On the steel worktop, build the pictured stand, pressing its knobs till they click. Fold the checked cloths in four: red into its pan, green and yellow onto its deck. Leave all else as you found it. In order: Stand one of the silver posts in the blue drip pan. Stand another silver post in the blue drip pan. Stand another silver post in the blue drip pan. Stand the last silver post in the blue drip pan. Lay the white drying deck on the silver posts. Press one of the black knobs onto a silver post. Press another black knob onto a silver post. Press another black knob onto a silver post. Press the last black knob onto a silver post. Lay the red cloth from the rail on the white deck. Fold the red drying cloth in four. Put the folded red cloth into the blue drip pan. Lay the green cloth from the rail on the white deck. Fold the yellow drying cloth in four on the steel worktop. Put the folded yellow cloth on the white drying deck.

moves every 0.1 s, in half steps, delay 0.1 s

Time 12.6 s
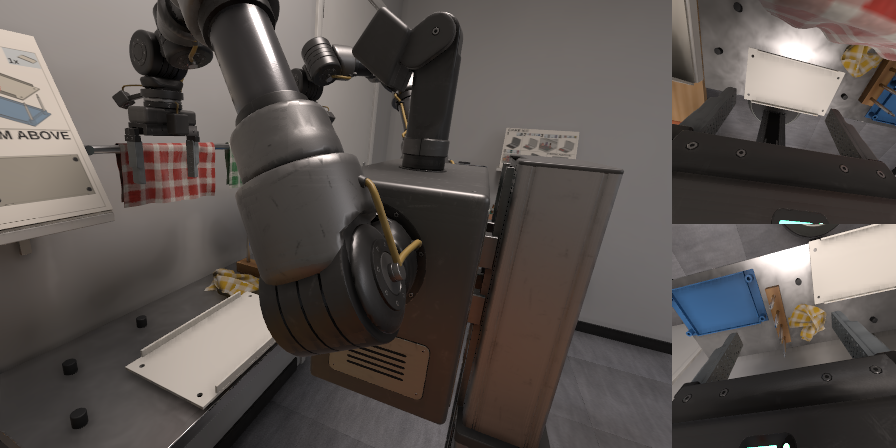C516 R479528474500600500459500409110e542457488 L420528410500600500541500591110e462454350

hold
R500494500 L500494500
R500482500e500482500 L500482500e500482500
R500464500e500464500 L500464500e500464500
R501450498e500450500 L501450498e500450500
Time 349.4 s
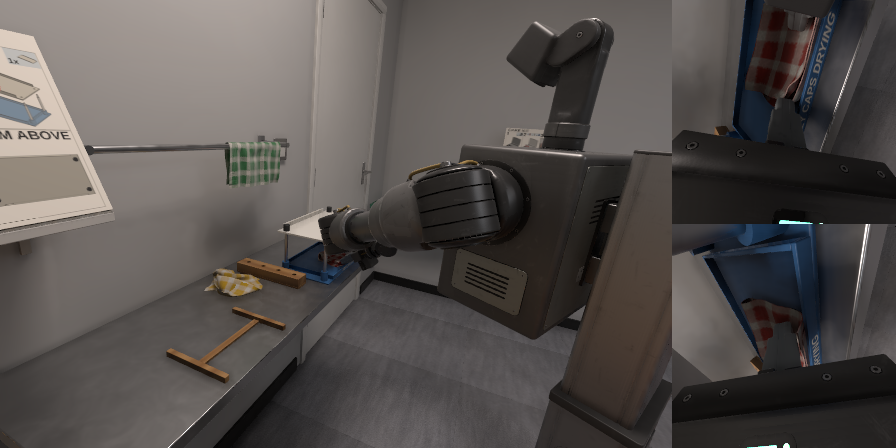C516 R520615549426566516560575472000e624537527 L514613525439557555553581475000e508559440

L488504506
L488504506501500503500
L489504504
L490504502
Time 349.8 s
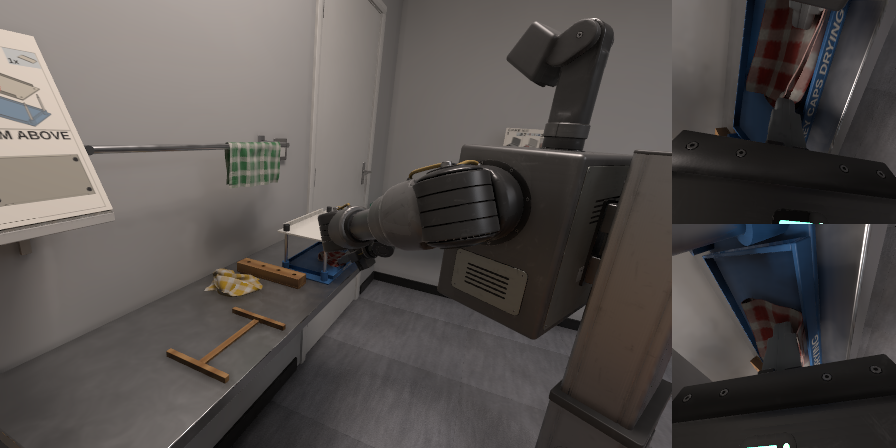C516 R520615549426566516560575472000e624537527 L512614526439556556552582475000e507558441

L492502503
hold
hold
hold
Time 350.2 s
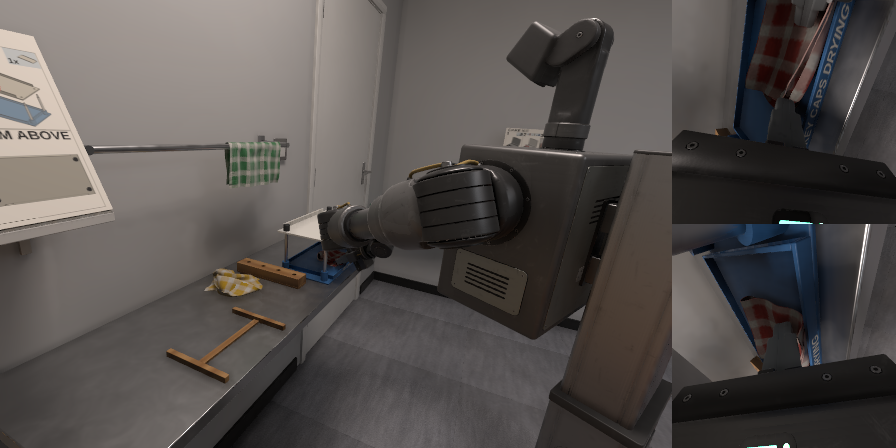C516 R520615549426566516560575472000e624537527 L511614527439556556552582475000e507557441

hold
R496502503501500503500
R492502503502500505500
R490504506505500509500
R488504506504500511500
R488504507504500511500
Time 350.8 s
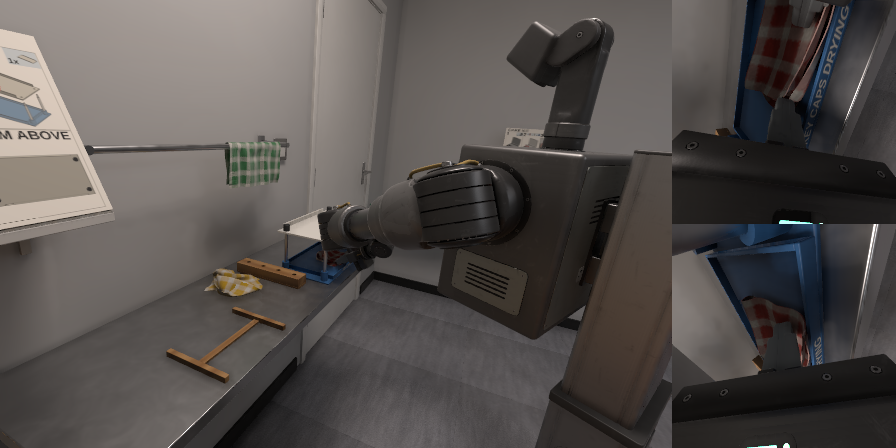C516 R518615549424563517558577473000e624539527 L511614527439556556552582475000e507557441

R488504507504500511500
R488504507506500512500
R487504505506500512500
R487504505505500509500
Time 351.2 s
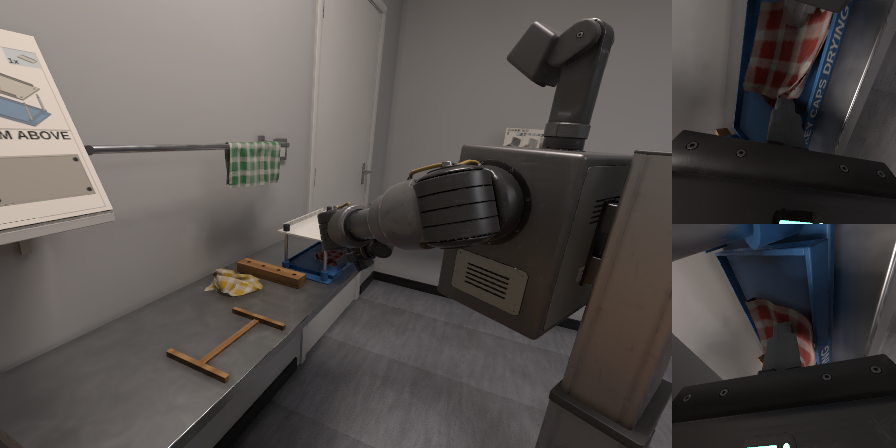C516 R516615551419556519552582475000e624543526 L511614527439556556552582475000e507557441

R487504505505500509500
R488504506505500509500
R491504505503500508500
hold
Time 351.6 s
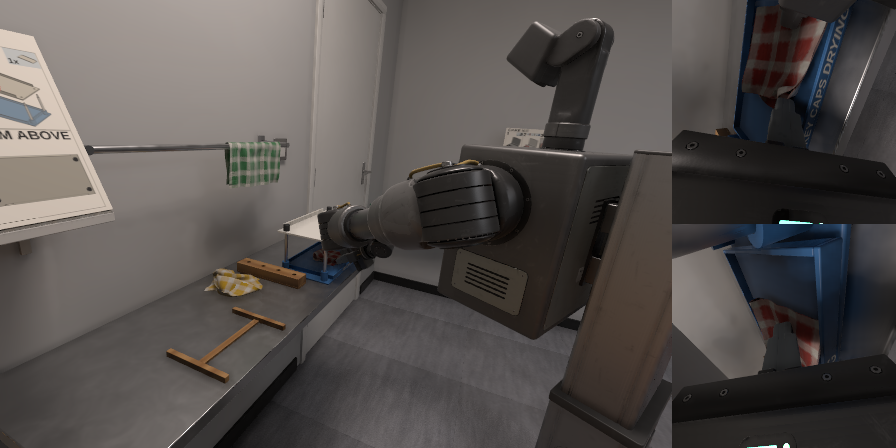C516 R514615552416550520546586478000e624546525 L511614527439556556552582475000e507557441

hold
hold
L504498497
L508494493502500501500
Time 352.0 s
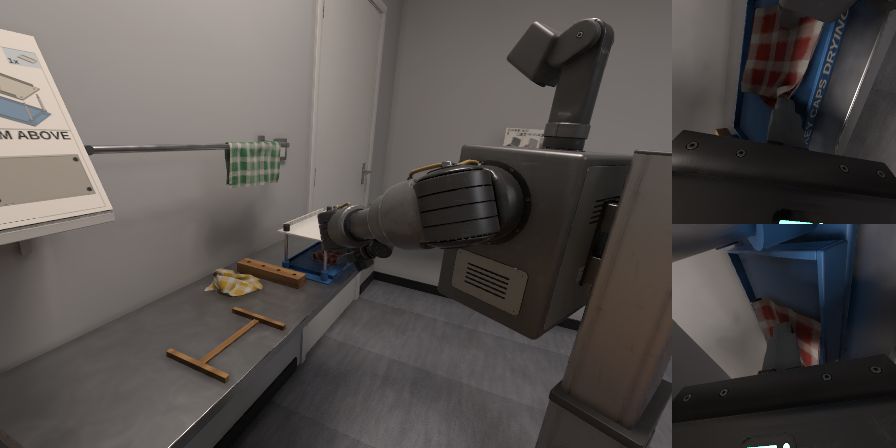C516 R513615552415548521544587478000e624548525 L511614527439556556552582475000e507557441

L515492487
L519490484501502503500
L518488480503502504500
L517486479505504504500
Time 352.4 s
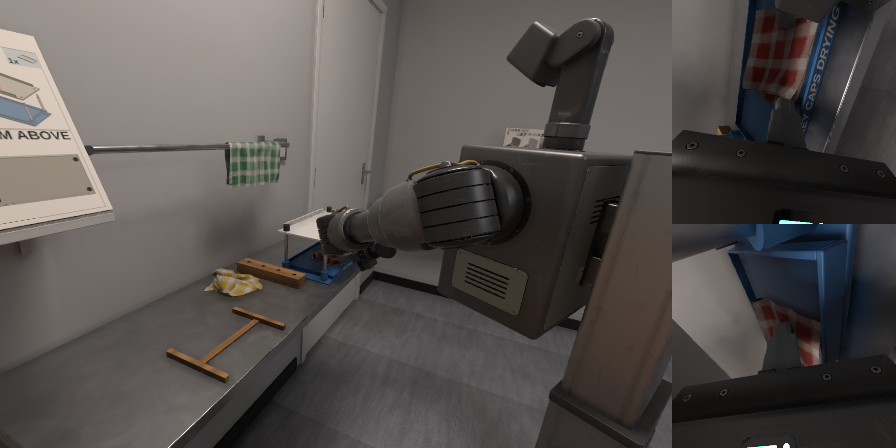C516 R513615552415548521544587478000e624548525 L514612524438555557551583475000e506559440

L515488478507506503500
R498504499501500498500 L513490477507508503500
L513490477507508503500
L513490477507508503500
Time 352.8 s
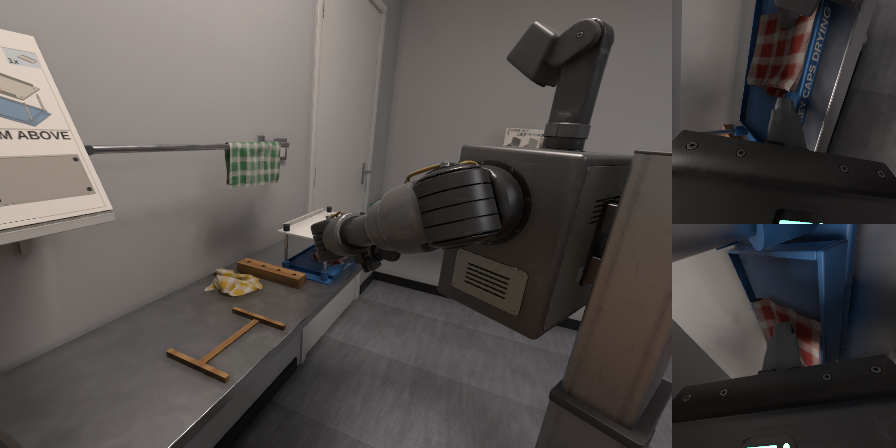C516 R513615552415548521544587479000e624548525 L517610519440551562548585477000e504562437

R500504500500500500500 L511490481505506503500
L509494486504504502500
hold
L501500498
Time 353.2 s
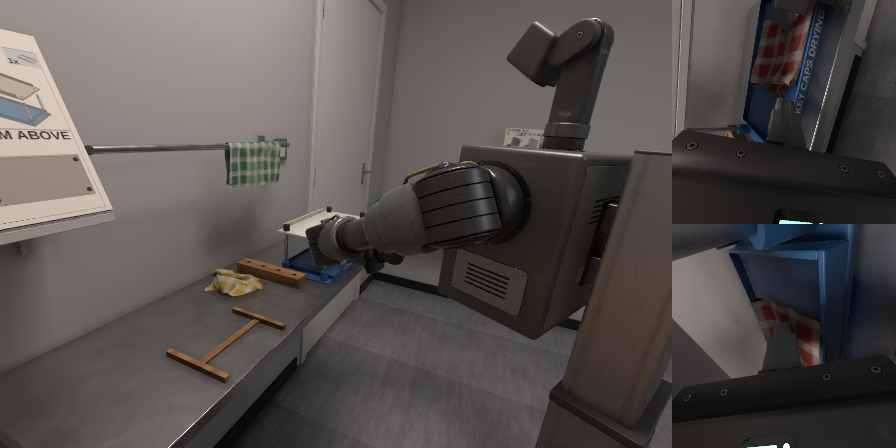C516 R513615552415548521544587479000e624548525 L519608516441547566546586478000e501564434

hold
hold
hold
L494500504498500504500
L486502506497498505500
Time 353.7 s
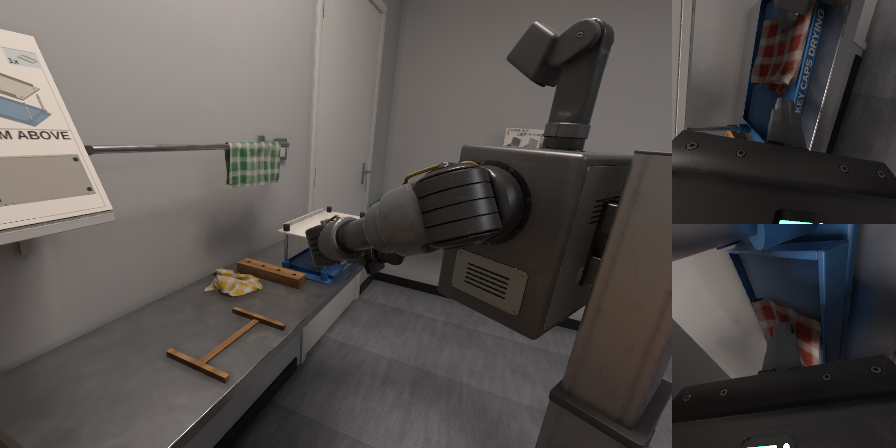C516 R513615552415548521544587479000e624548525 L519608516441547566545586478000e501565434

L475502510494496508500e511486514
L469504514490494511500e516486517
L463504518489494514500
L462506519489492514500
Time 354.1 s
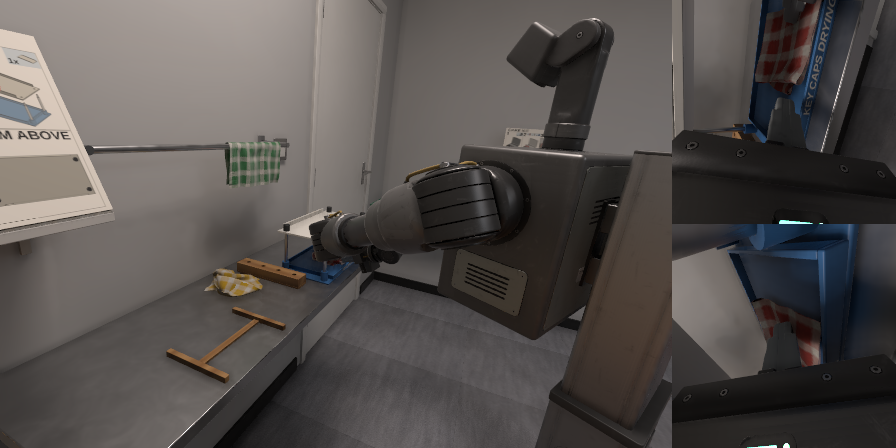C516 R513615552415548521544587479000e624548525 L514608518437546562540588475000e502562437

L461508521490492511500
L465510523493494505500
L465512523496494503500
L470512521
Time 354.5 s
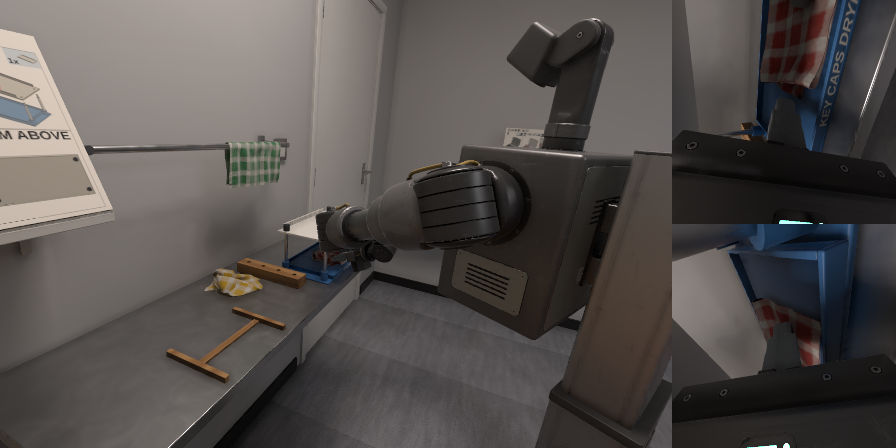C516 R513615552415548521544587479000e624548525 L506610522431545556536589472000e505558440

L479510516500498500500
L484506510500498500500
L493504505
hold
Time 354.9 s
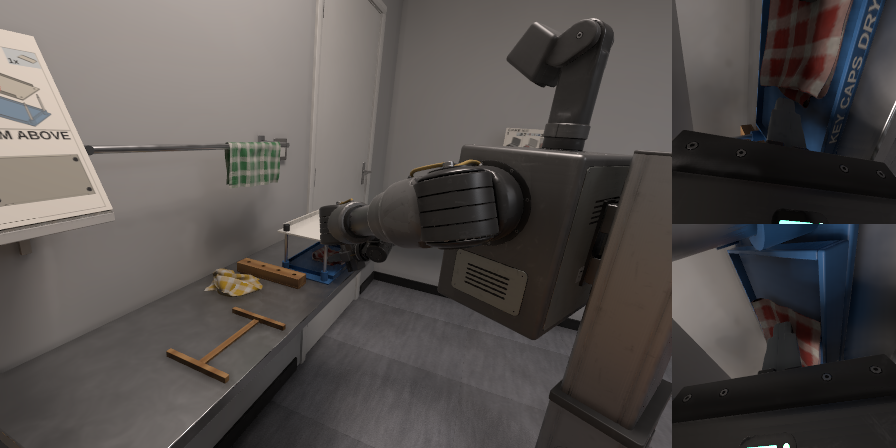C516 R513615552415548521544587479000e624548525 L502612525429545554536589473000e506555442

hold
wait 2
L499502502
L499506502
L499508502498500499500
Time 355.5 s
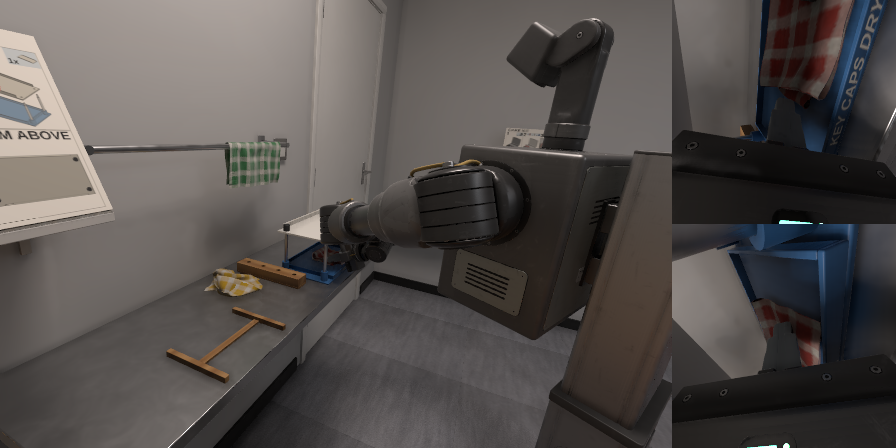C516 R513615552415548521544587479000e624548525 L502612526429545554536589473000e507555442

L500510500
L499508502499500497500
L499510502499500497500
L499510502499500497500
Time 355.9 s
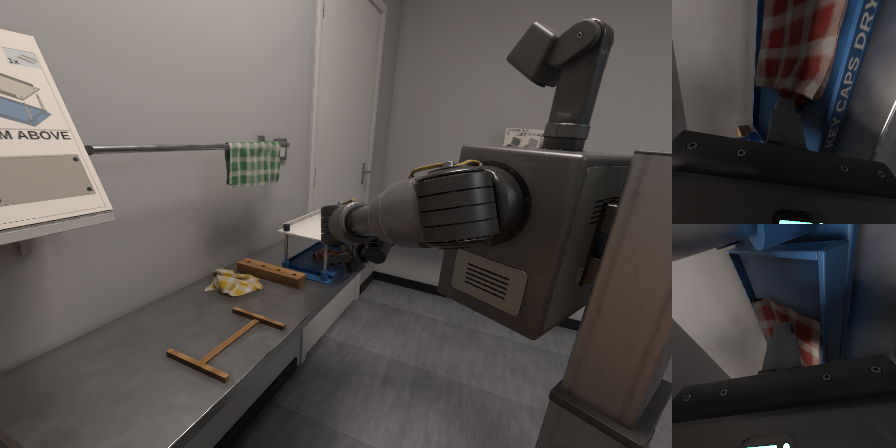C516 R513615552415548521544587479000e624548525 L502614526430546554537589472000e507555442

L499512502
L499510502499500497500
L499508502
L500506500498500499500
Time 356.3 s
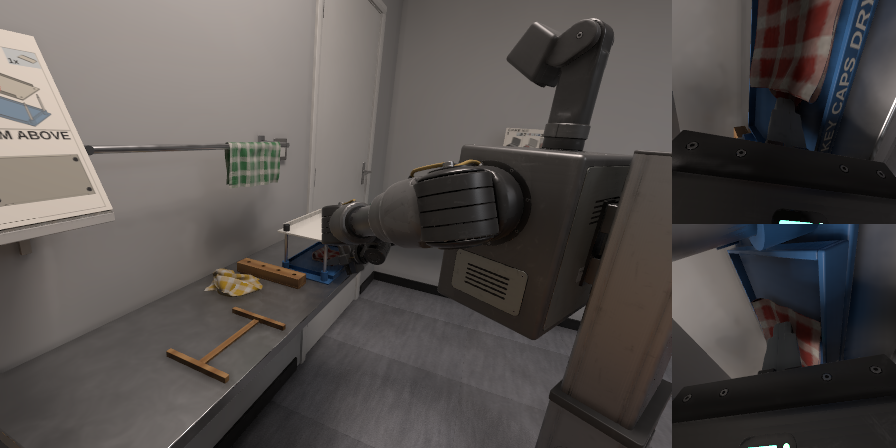C516 R513615552415548521544587479000e624548525 L502616526430548554538588471000e508555442

R500500500500500500500 L500500500500500500500
hold
hold
hold
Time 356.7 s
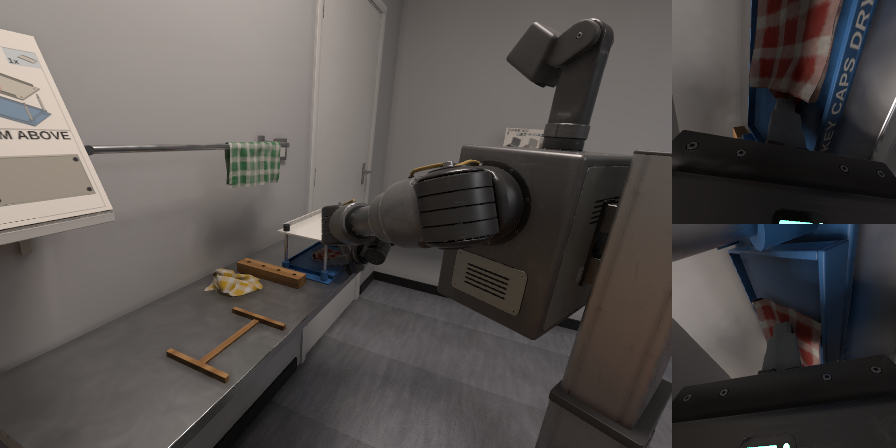C516 R513615552415548521544587479000e624548525 L502616526430548554538588472000e508555442

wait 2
L503502499498500499500
L504502497496500498500
L505504498495500497500
L507504499495500496500
L509504500495500493500
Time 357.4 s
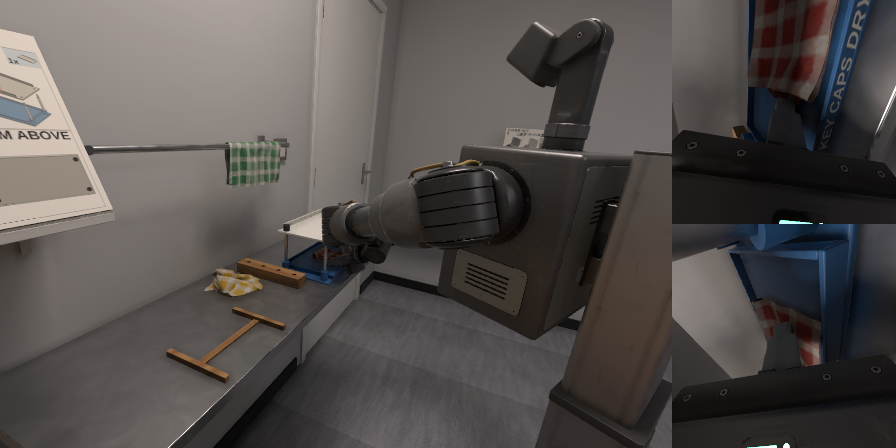C516 R513615552415548521544587479000e624548525 L503616526431549552539587470000e508556442

L509504500495500493500
L507504499495500493500
L508504497495500493500
L505504498
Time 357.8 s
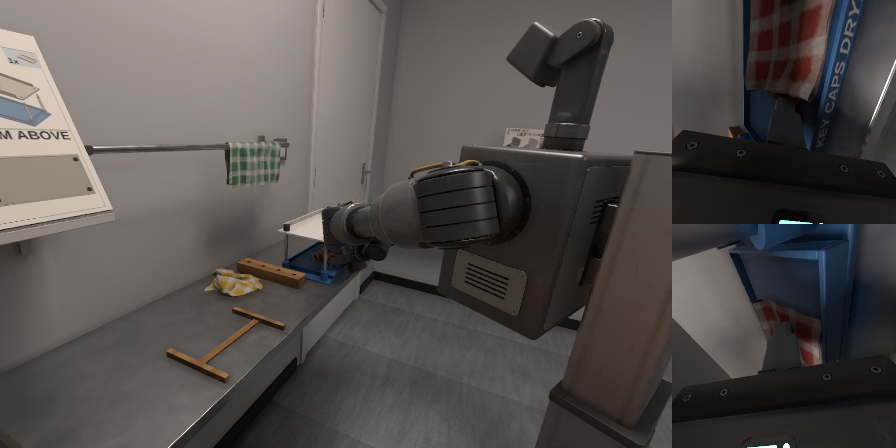C516 R513615552415548521544587479000e624548525 L504616526433554551543584467000e508556442

L504504500497500496500
hold
hold
L501504498498500499500
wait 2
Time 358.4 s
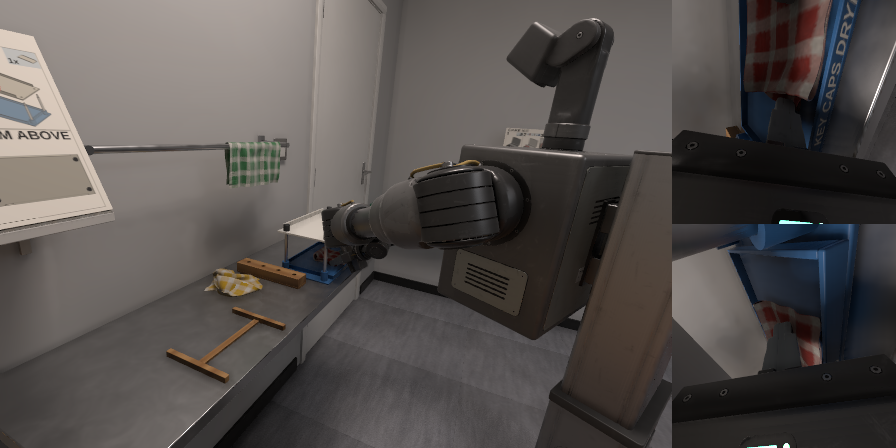C516 R513615552415548521544587479000e624548525 L505616526434556550545583466000e509556442

L500504500498500499500
L503504499497500496500
L503504499495500496500
L505504498495502493500
L505504498495502493500
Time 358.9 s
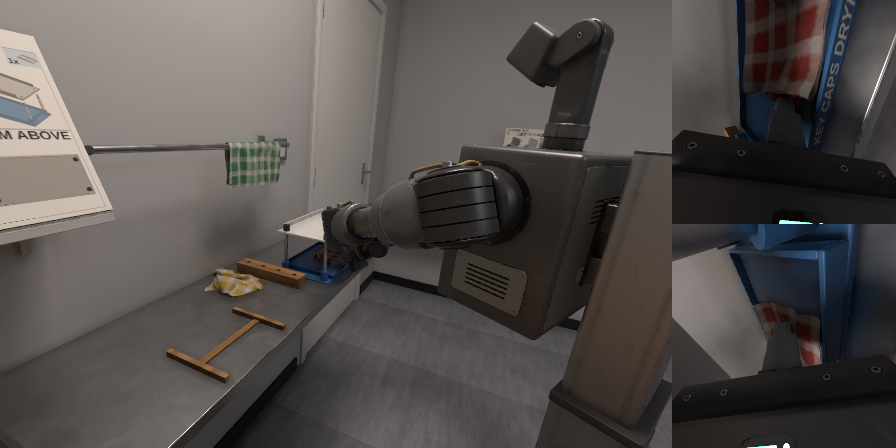C516 R513615552415548521544587479000e624548525 L505616526435558549546581465000e509556442

L507504499495500493500
L507506499495500493500
L507506499495500493500
L505506498
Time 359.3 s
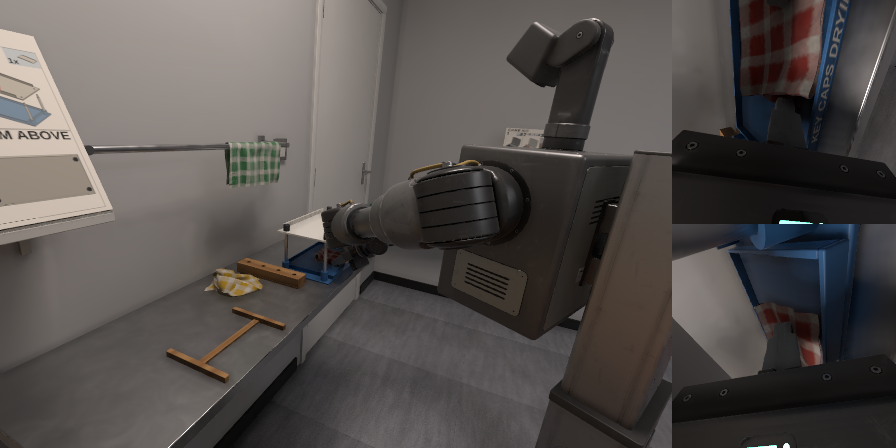C516 R513615552415548521544587479000e624548525 L507616526438562548549578462000e509556443

L503506499495500496500
hold
hold
hold
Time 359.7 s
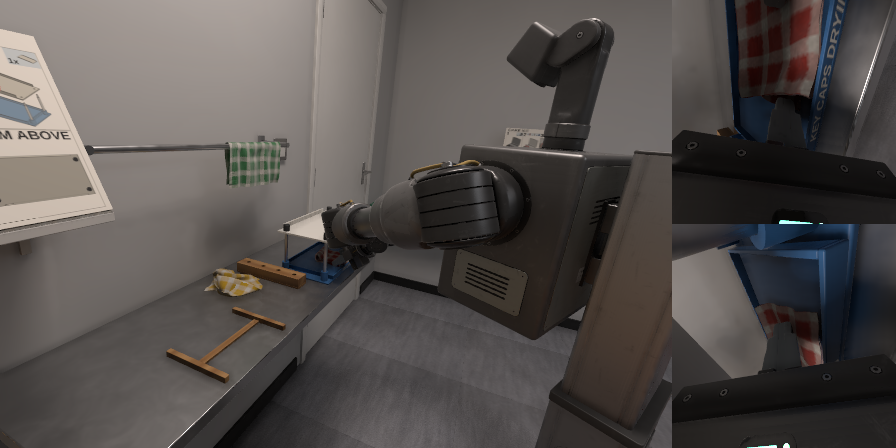C516 R513615552415548521544587479000e624548525 L507616525439564547551577461000e509556443

L505496494501500503500
L511488487506500505500
L518480480512498503500
L523476475515496501500
L529478472517494497500
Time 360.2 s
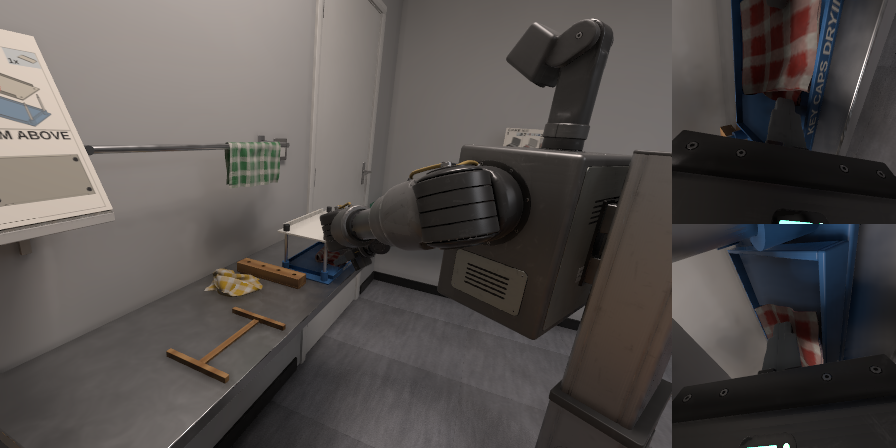C516 R513615552415548521544587479000e624548525 L509614523438561549549579464000e508558441

L529480472518492495500e500554473
L523484475522490491500
L516488481524486487500
L510490489527484484500
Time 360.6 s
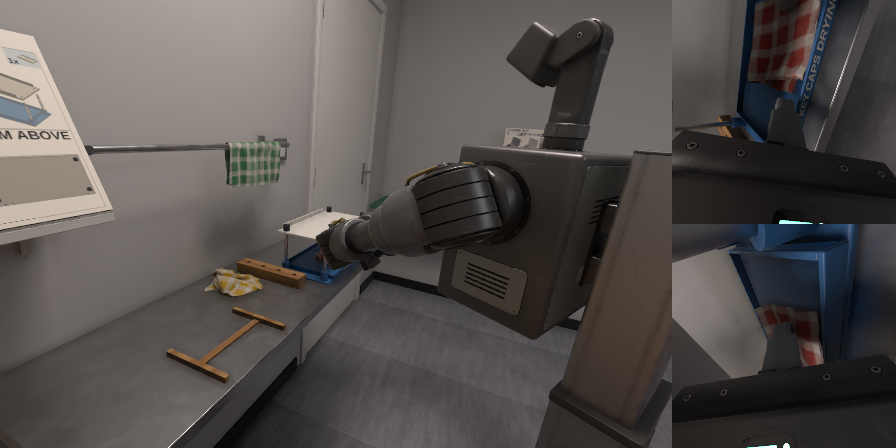C516 R513615552415548521544587479000e624548525 L515610518438557553554581476000e508567436

L508494493528482483500
L505494494529482481500
L505496494527482480500
L505496494527482480500
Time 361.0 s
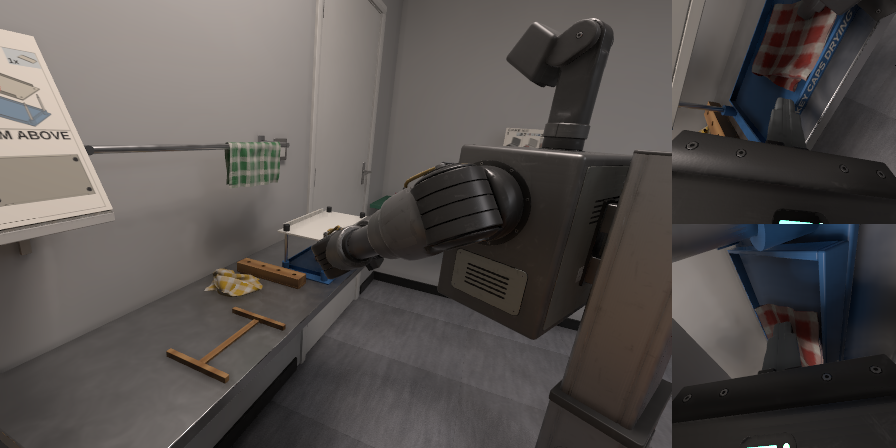C516 R513615552415548521544587479000e624548525 L517608516438554556565576498000e505571433

L504496495529482481500
L506494496529482481500
L506492496529484481500
L505494494527484480500
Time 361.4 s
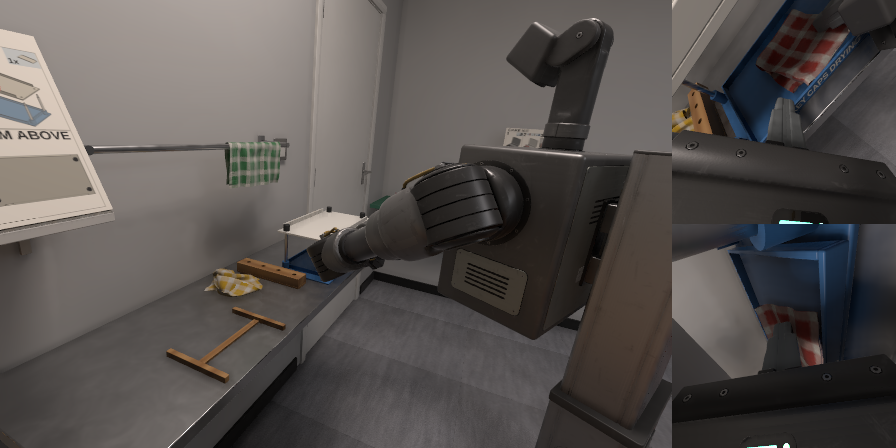C516 R513615552415548521544587479000e624548525 L518607515438551559573565521000e503571431

L503494493527482480500
L503496495528482478500
L503496499529484481500
L499498502529484481500
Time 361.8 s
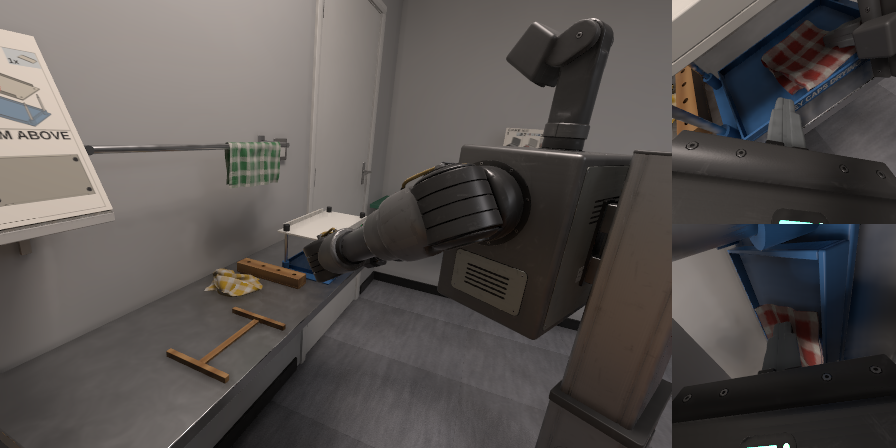C516 R513615552415548521544587479000e624548525 L519606514437549561577548541000e501571430

L496500503528484478500
L494502504528484478500
L494502504528484478500
L494500504530486479500
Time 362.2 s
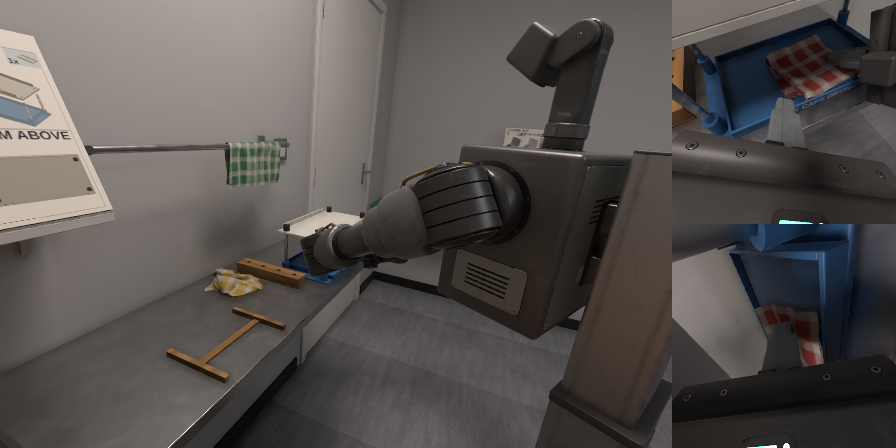C516 R513615552415548521544587479000e624548525 L518606514437545563577527557000e498568430

L494500504528486478500
L494500504528486478500
L494500504528484478500
L494500504527484480500
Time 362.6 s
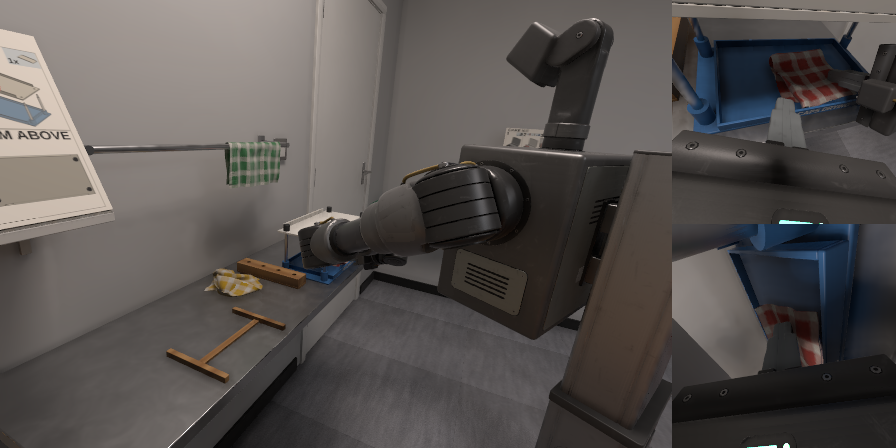C516 R513615552415548521544587479000e624548525 L517606515437542565573503568000e496565431

L494502504527484480500
L493500505527484480500
L492502507528486478500
L485504513527488482500
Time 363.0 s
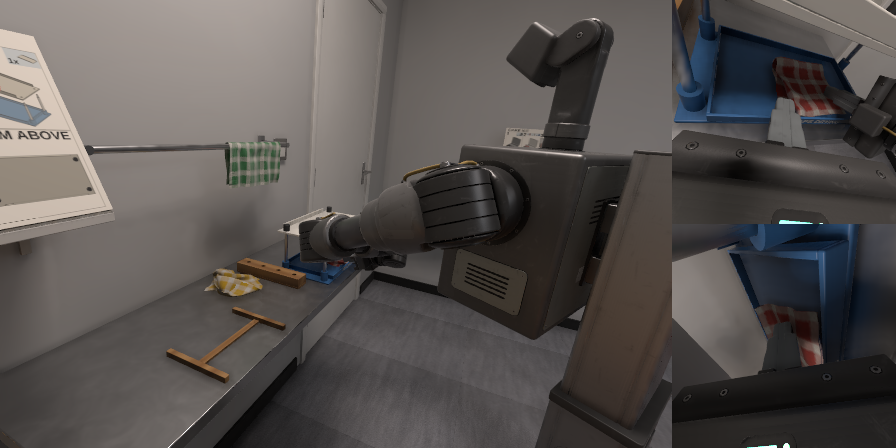C516 R513615552415548521544587479000e624548525 L516606516435538566564480574000e495563432

L474506521526490483500
L469506527523490484500
L466506528522490486500
L472506526519492489500
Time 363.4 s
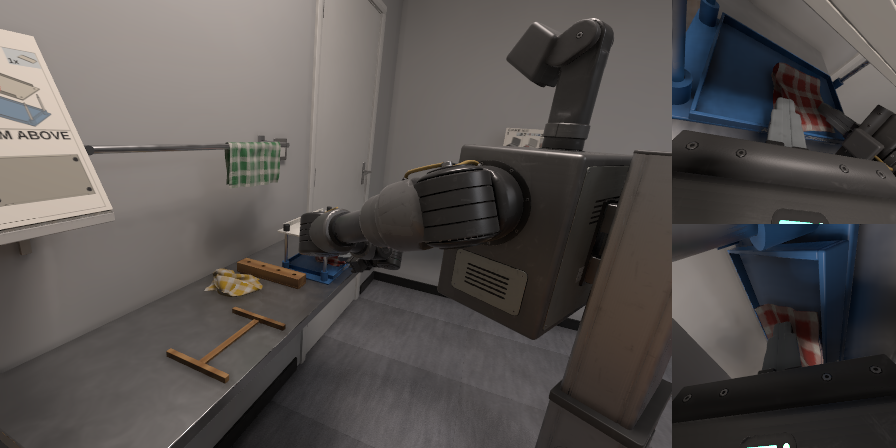C516 R513615552415548521544587479000e624548525 L511607520434534567554459574000e495559434

L476506522513496491500
L488504512507498495500
hold
L500500500
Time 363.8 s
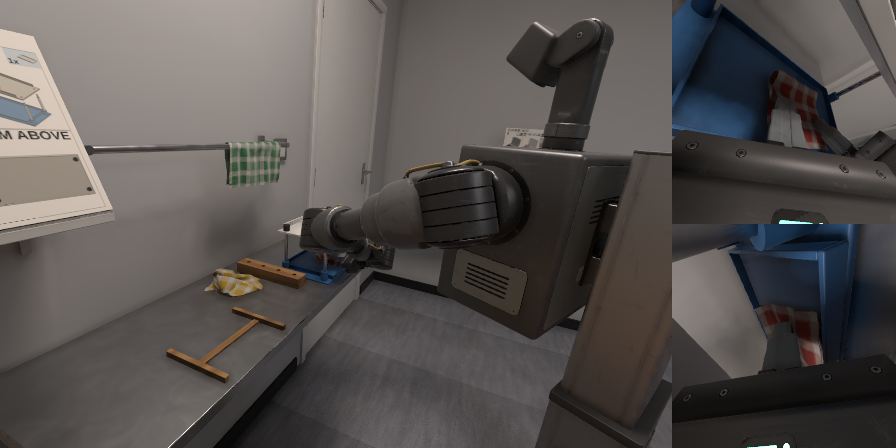C516 R513615552415548521544587479000e624548525 L506609524433532568548449571000e496558435

hold
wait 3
L497500501
L496500505
L493500505500498500500
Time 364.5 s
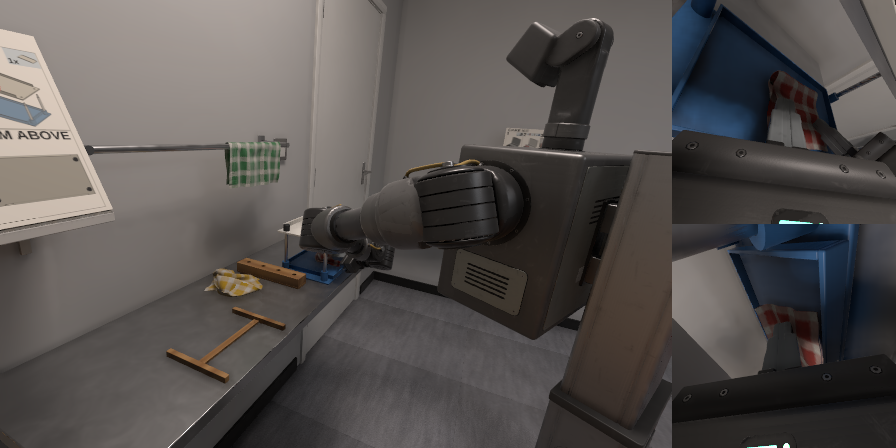C516 R513615552415548521544587479000e624548525 L506609524434532568548449571000e496558435

L492500507
L490500506499498497500
L491500509
L489502508498498499500
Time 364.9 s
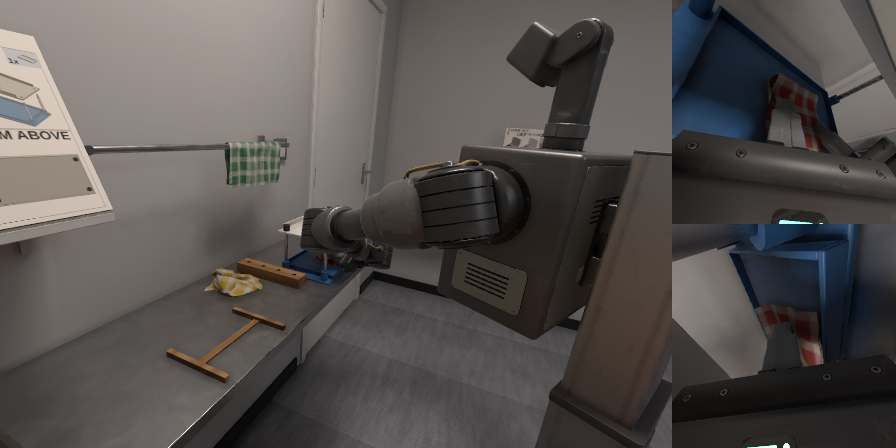C516 R513615552415548521544587479000e624548525 L505609526433532567547449572000e496558435

L491502509500498500500
L492500507
L492500507501498498500
L490500506
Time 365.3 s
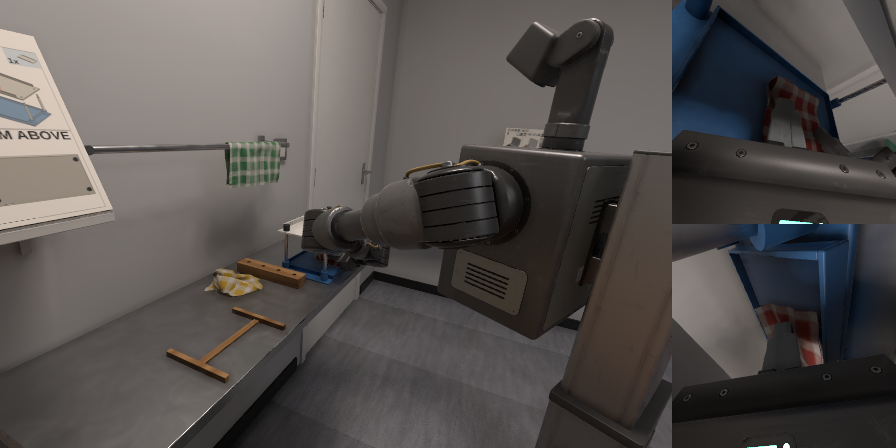C516 R513615552415548521544587479000e624548525 L503609527432533566546449572000e497558435

L489502508498498499500
L491502509498498499500
L492502507
L492500507
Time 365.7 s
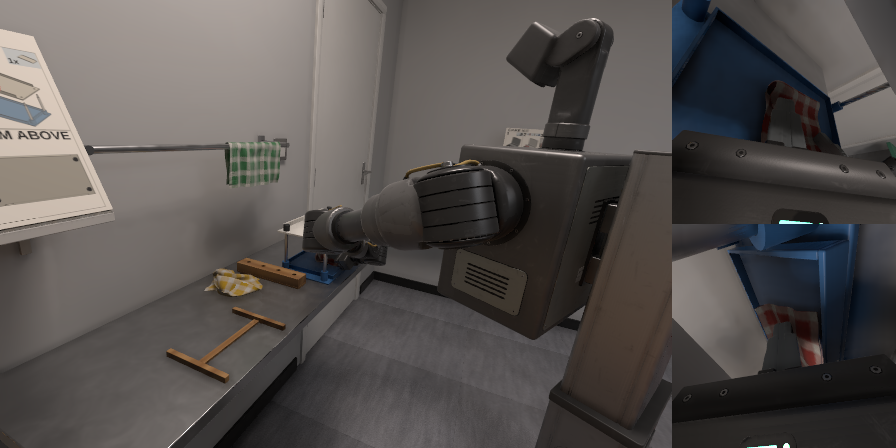C516 R513615552415548521544587479000e624548525 L501609529432534565544449573000e497559436

L490500506500498500500
L489500508
L490502506
L490502506498498499500
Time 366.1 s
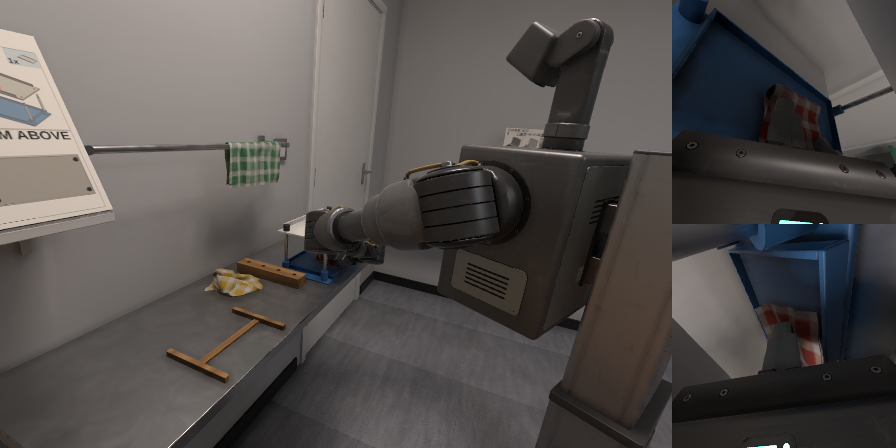C516 R513615552415548521544587479000e624548525 L499609530431534564543449574000e498559436

L488502506
L490502506
L489502508501498498500
L489502508
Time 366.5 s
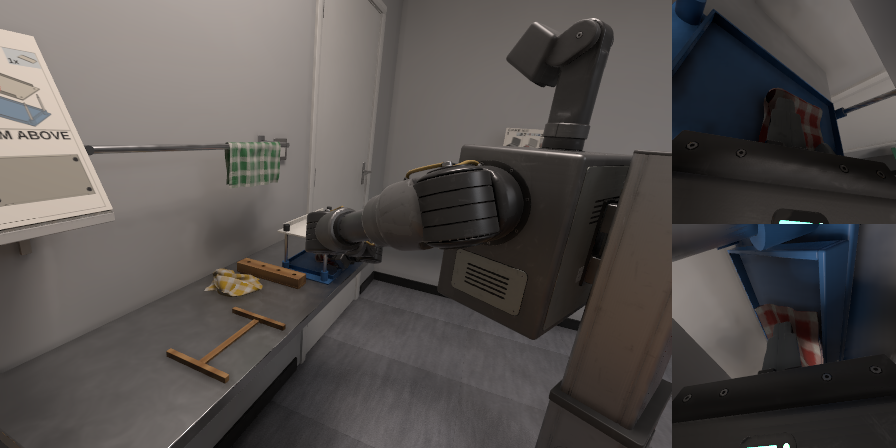C516 R513615552415548521544587479000e624548525 L497610532430535563542449575000e499559436

L490502506500498500500
L491502505
L494500504
hold
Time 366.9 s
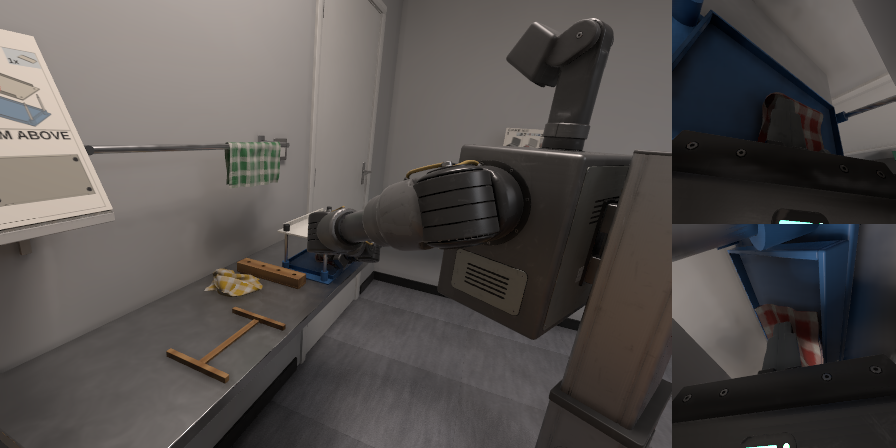C516 R513615552415548521544587479000e624548525 L495610533430535562541449575000e500559437

hold
L500500500
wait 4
L497502501
L496502503
L496504505499498497500
